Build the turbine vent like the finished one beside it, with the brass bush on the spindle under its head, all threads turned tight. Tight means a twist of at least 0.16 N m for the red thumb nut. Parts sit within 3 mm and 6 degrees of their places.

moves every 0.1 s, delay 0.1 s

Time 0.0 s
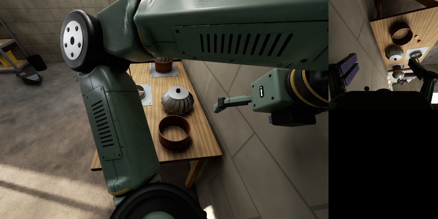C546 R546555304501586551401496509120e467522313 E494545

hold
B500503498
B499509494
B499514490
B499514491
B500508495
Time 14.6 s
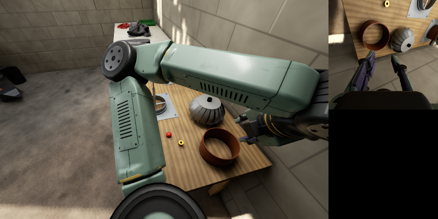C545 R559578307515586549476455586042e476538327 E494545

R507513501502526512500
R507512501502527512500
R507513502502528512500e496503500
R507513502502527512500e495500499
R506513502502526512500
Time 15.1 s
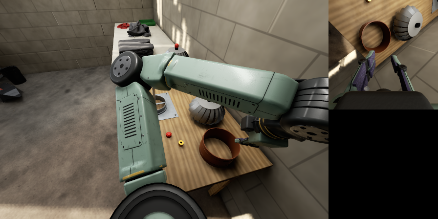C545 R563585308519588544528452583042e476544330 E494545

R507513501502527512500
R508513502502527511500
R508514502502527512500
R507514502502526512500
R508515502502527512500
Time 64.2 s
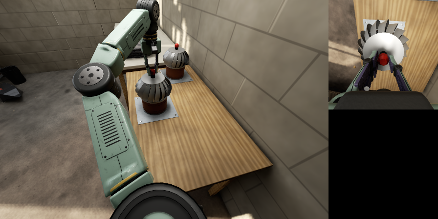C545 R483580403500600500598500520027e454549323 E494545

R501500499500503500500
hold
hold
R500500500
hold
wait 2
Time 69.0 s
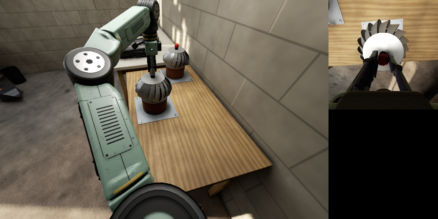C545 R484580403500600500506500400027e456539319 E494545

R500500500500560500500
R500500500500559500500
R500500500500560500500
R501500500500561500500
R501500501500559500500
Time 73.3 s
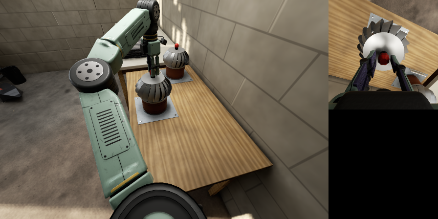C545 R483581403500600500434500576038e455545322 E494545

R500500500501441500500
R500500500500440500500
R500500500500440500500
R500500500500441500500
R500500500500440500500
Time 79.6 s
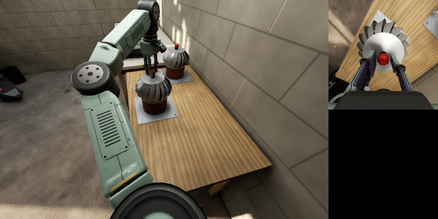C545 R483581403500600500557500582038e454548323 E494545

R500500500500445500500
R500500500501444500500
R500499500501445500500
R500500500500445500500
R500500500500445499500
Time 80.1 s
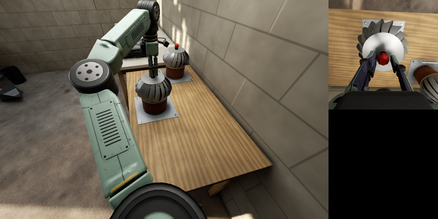C545 R483581403500600500463500593038e454546322 E494545

R500500500500444500500
R499499500500445500500
R500500500500445500500
R500500500501445500500
R500500500500444500500
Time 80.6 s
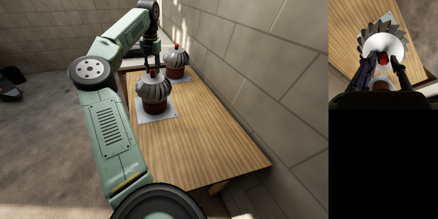C545 R483581403500600500403500523038e455544321 E494545

R500500500500444500500
R500500500500445500500
R500500500500444500500
R500500500500444500500e500498498
R500500500500445500500
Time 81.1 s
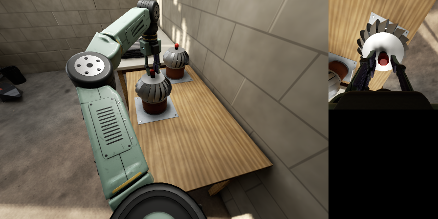C545 R483581403500600500427500432038e455541320 E494545

R500500500500444500500
R500500500500449500500
R500500500501466500500
hold
R500500500500498500500
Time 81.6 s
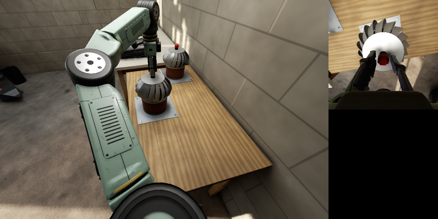C545 R483581403500600500504500400038e456539319 E494545

hold
R500500500
R499500500500500500462
R500500500500502500500
R500500500500508500500
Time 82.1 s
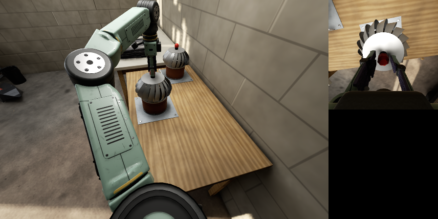C545 R483581403500600500506500400038e456539319 E494545

R500500500500526500500
R500500501500545500500
R500500501500556500500
R500500501500559500500
R500500501500559500500
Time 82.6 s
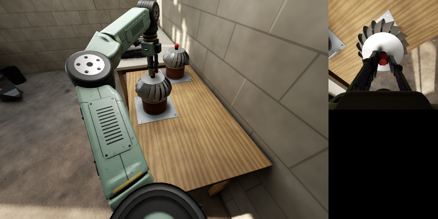C545 R483581403500600500454500411027e455541320 E494545

R500500501500560500500
R500500501500559500500
R501500501500560500500
R501500501500559500500
R501500500500559500500
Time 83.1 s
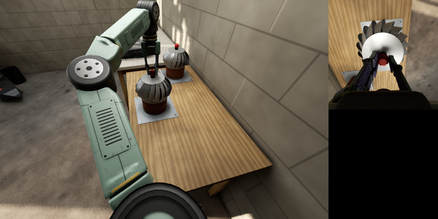C545 R483581403500600500400500494027e454544321 E494545

R501500500500560500500
R501500500500559500500
R501500500500559500500
R501500500500559500500
R501500500500560500500
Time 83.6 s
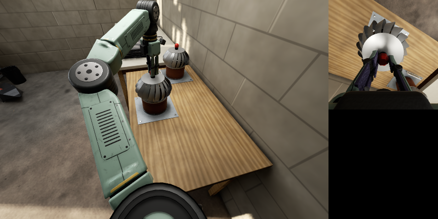C545 R483581403500600500443500582027e454546322 E494545

R501500500500558500500
R501500499500558500500
R501500499500556500500
R501500499500546500500
R500500499500533500500
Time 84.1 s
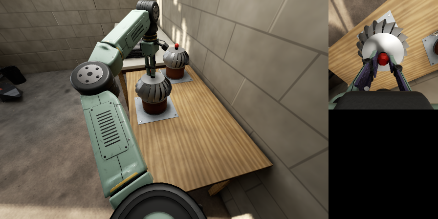C545 R483581403500600500541500591027e454548322 E494545

R500500499500526500500
R500500499500524500500
R500500499500524500500
R500500499500523500500
R500500499500516500500
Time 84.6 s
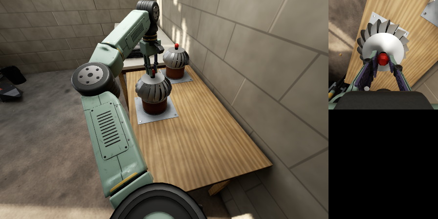C545 R483581403500600500580500561027e454549323 E494545

hold
hold
hold
R500500499500500500520
hold
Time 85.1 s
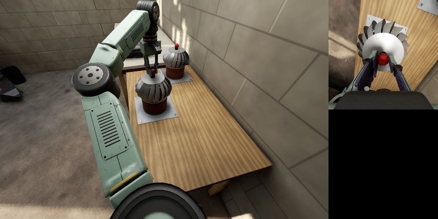C545 R483581403500600500587500549027e454549323 E494545

hold
hold
hold
hold
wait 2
R500491500
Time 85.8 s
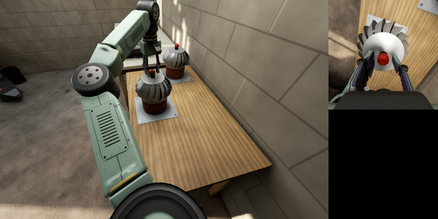C545 R483581403500600500587500549047e454549323 E494545

R502481499501500500500
R514474491505500501500
R527474482509500501500
R538478474513500501500
R542485471514500501500
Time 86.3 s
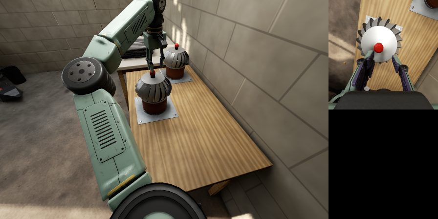C545 R490571399499600509587496549047e452544320 E494545

R543490471514500501500
R538492474512500501500
R528494481509500500500
R517496488505500500500
R508498495
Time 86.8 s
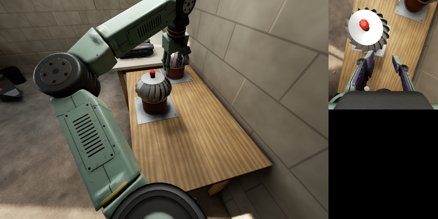C545 R508566386497595530587488547047e446539313 E494545

hold
R500500500500501499500
hold
hold
hold
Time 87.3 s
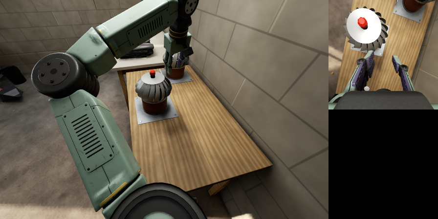C545 R510566385498595531587487547047e446539312 E494545

hold
hold
hold
hold
hold
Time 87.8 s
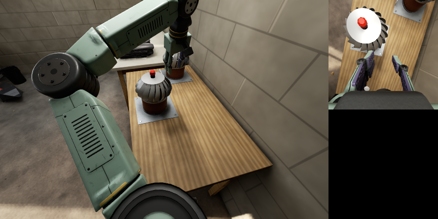C545 R510566385498595531587487547047e446539312 E494545

hold
hold
hold
hold
hold
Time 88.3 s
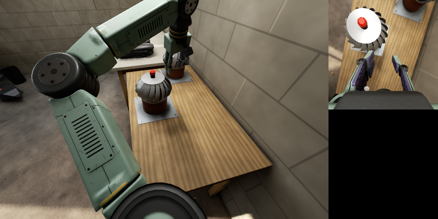C545 R510566385498595531587487547047e446539312 E494545

done
